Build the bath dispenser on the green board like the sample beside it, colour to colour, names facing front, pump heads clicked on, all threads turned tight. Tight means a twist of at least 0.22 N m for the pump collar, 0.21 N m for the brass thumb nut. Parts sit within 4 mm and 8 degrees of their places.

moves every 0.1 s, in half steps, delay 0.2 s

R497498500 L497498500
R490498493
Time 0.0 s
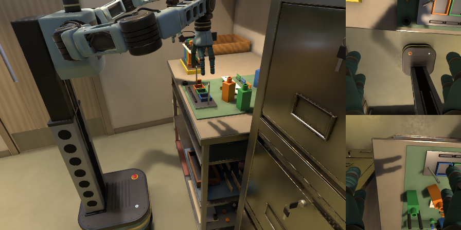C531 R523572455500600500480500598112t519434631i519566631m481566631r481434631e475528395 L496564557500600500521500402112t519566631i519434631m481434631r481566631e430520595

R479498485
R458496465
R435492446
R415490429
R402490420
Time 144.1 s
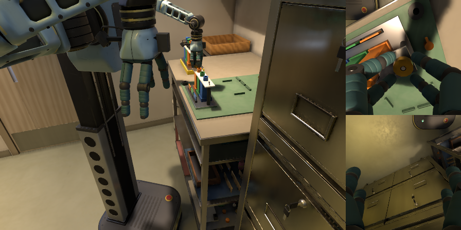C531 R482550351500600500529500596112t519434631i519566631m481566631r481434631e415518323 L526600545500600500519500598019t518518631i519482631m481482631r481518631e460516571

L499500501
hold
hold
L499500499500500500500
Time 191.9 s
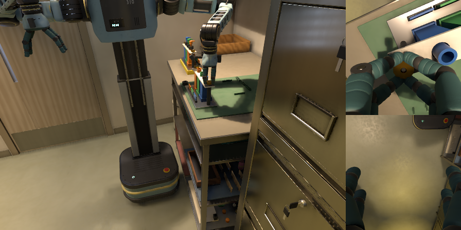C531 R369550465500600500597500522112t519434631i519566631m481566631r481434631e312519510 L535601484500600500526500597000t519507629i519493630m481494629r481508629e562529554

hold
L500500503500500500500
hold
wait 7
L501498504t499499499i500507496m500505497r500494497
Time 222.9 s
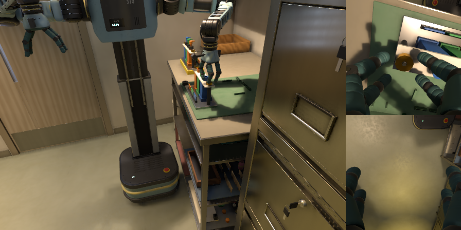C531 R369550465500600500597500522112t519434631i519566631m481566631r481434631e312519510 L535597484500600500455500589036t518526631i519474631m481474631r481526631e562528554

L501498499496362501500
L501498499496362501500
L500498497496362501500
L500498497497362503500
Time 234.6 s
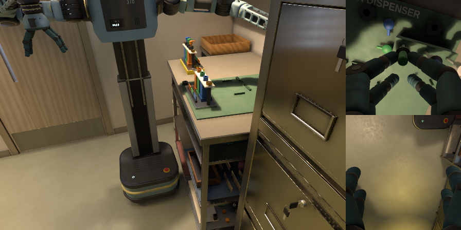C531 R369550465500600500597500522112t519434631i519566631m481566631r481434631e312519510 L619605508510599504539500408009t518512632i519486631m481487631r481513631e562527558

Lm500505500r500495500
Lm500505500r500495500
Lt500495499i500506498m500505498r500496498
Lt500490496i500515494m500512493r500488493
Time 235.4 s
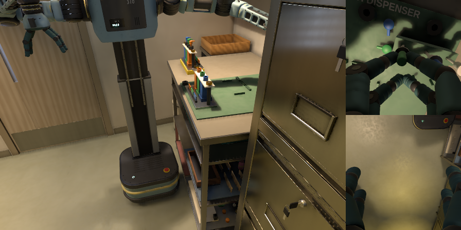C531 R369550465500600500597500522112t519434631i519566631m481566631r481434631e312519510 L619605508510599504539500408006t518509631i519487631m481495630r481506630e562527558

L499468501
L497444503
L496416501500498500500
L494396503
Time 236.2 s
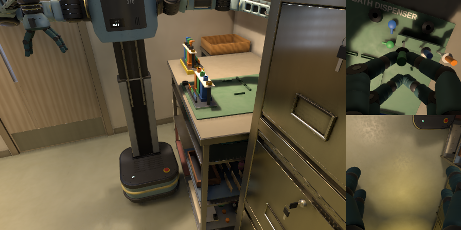C531 R369550465500600500597500522112t519434631i519566631m481566631r481434631e312519510 L618588507510599504541500409006t518509630i519487631m481495630r481505630e562522562

L352456510494398506500
L335466510494386506500
L328470511496382507500e474456558
L328470511497380509500e477468547
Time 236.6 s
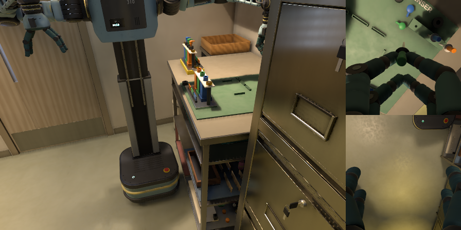C531 R369550465500600500597500522112t519434631i519566631m481566631r481434631e312519510 L602577508508600505572498431006t518509630i519487631m481495630r481505630e560513571

L328470511500380508500
L329470510502380507500
L329470510503380508500
L329470510504380507500
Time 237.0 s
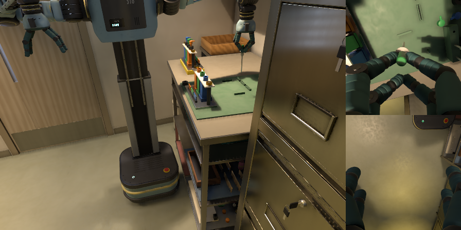C531 R369550465500600500597500522112t519434631i519566631m481566631r481434631e312519510 L575571509502600505600498491006t518509630i519487631m481495630r481505630e555506580

L340476510506388508500
L359488511507400507500e503504497
L394504509506424506500e506506491
L434514505504452504500
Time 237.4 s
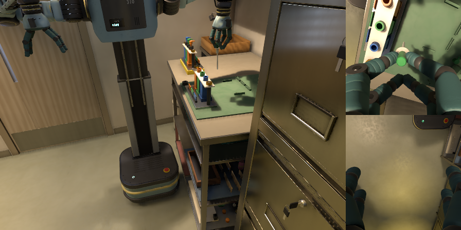C531 R369550465500600500597500522112t519434631i519566631m481566631r481434631e312519510 L547567510496600506584500555006t518509630i519487631m481495630r481505630e553503583

L466518503501476504500
hold
hold
hold
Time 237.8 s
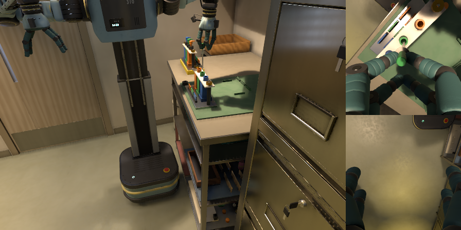C531 R369550465500600500597500522112t519434631i519566631m481566631r481434631e312519510 L533568511493599507560499580006t518509630i519487631m481495630r481505630e554504582

hold
L503500503500500503500
L506500506499500504500
L509500506496500504500
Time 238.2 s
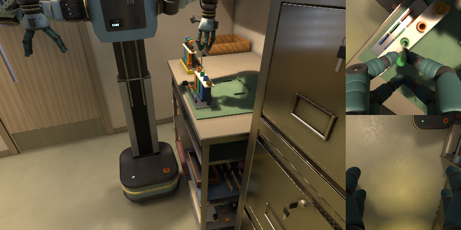C531 R369550465500600500597500522112t519434631i519566631m481566631r481434631e312519510 L533568511491599506559500581006t518509630i519487631m481495630r481505630e554504582

L509500506496500504500
L506500506
hold
hold
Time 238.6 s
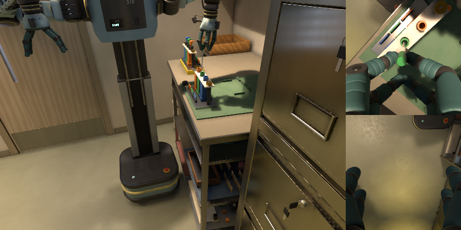C531 R369550465500600500597500522112t519434631i519566631m481566631r481434631e312519510 L534569512489599505559503581006t518509630i519487631m481495630r481505630e553503583

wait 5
L500500503
hold
hold
L500502503
L500506503
L500518503
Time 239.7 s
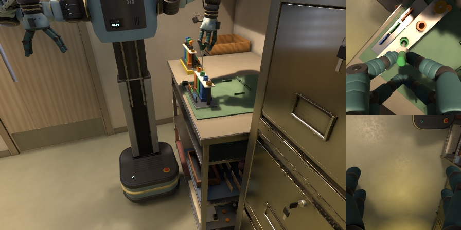C531 R369550465500600500597500522112t519434631i519566631m481566631r481434631e312519510 L534569512488599505559503581006t518509630i519487631m481495630r481505630e552502584

L500530503
L500548503
L500564503
L500578503
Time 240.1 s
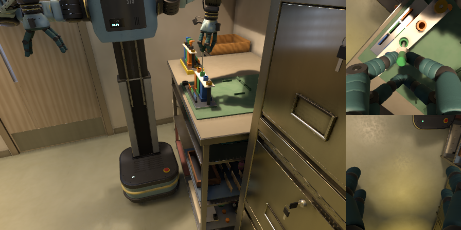C531 R369550465500600500597500522112t519434631i519566631m481566631r481434631e312519510 L534571512488599505559503581006t518509630i519487631m481495630r481505630e553502584

L499584501
L499580501
L500570503499500499500
L499556504
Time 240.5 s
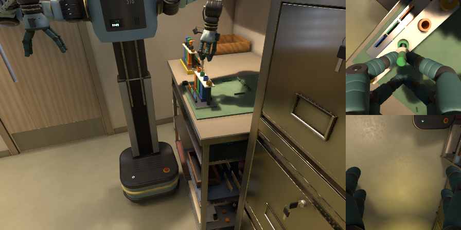C531 R369550465500600500597500522112t519434631i519566631m481566631r481434631e312519510 L535583512488599505559503581006t518509630i519487631m481495630r481505630e555504580

L499544504
L497530503
L499520501
hold
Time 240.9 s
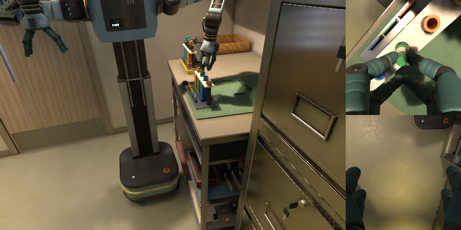C531 R369550465500600500597500522112t519434631i519566631m481566631r481434631e312519510 L535594512489599505559503580006t518509630i519487631m481495630r481505630e557506577

hold
L500500503
L500500503
hold
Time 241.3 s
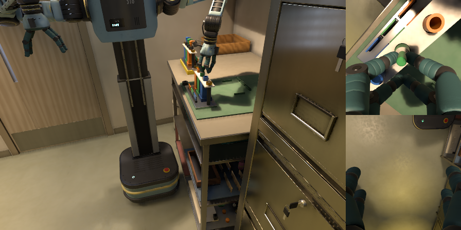C531 R369550465500600500597500522112t519434631i519566631m481566631r481434631e312519510 L535597512489599504559503581006t518509630i519487631m481495630r481505630e557507576

hold
Lt500493497i500512495m500510495r500490495
Lt500501500i500500501m500499500r500500501
Lt500502500i500498500m500498500r500502500
L499498501t500504500i500496500m500496500r500504500
L499488501t500509500i500490499m500489500r500511500
L501476501t500510500i500490499m500489500r500511500
L513456498499500499500t500506500i500496500m500490500r500510500
L528446494496502496500i500501500r500506500
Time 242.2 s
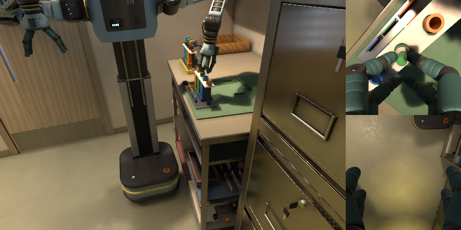C531 R369550465500600500597500522112t519434631i519566631m481566631r481434631e312519510 L534596512489599504559503581015t518514631i519483631m481490631r481510630e557507576

L561450483491504492500e488488524
L596464473487508487500e492496517
L628484462483510483500e499506507
L649498455480512481500
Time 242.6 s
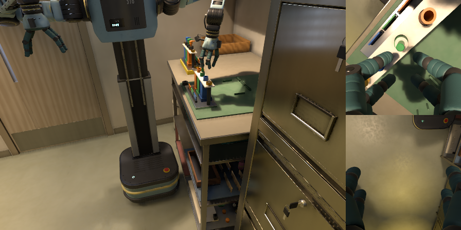C531 R369550465500600500597500522112t519434631i519566631m481566631r481434631e312519510 L539589511491600502560504580025t518520631i519479631m481481631r481519631e555504579

L660506452478512479500
L665508451478512476500
L666510452477512475500
L665510451478512473500
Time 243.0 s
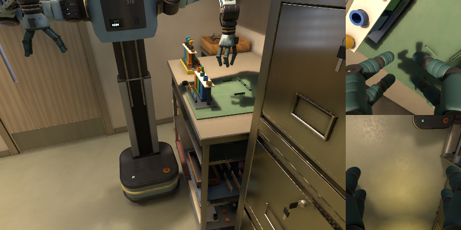C531 R369550465500600500597500522112t519434631i519566631m481566631r481434631e312519510 L561587503499600493565506576024t518520631i519480631m481480631r481520631e556506579

L665510451478512473500
L665508451480512472500
L666510452480512472500
L663510452480512472500
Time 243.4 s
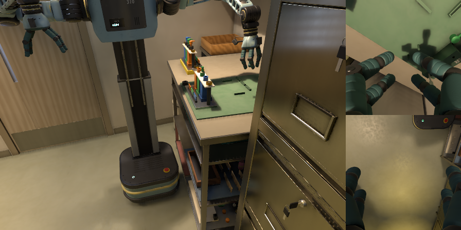C531 R369550465500600500597500522112t519434631i519566631m481566631r481434631e312519510 L589589495511597481571506570024t518520631i519480631m481480631r481520631e559511574

L651512456481510473500
L628516462484508476500
L593516473488506480500
L559514482
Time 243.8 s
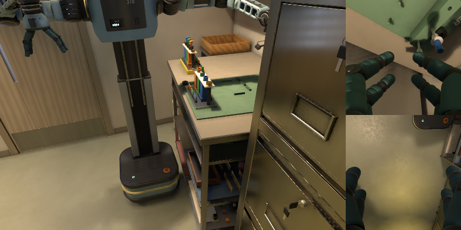C531 R369550465500600500597500522112t519434631i519566631m481566631r481434631e312519510 L619591485523592468577503564024t518520631i519480631m481480631r481520631e562523562

L530508492
L511504497497500494500
hold
hold
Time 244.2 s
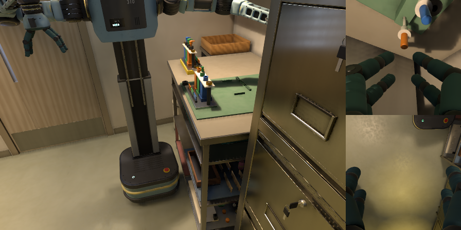C531 R369550465500600500597500522112t519434631i519566631m481566631r481434631e312519510 L629593482528589464578501562024t518520631i519480631m481480631r481520631e562527557

hold
hold
L497506503
L497516503
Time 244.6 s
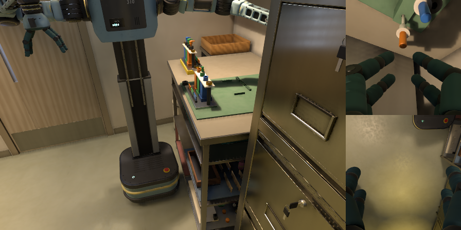C531 R369550465500600500597500522112t519434631i519566631m481566631r481434631e312519510 L629593482529588463578500562024t518520631i519480631m481480631r481520631e562527557

L497532503
L497544503
L497544503
L497536503
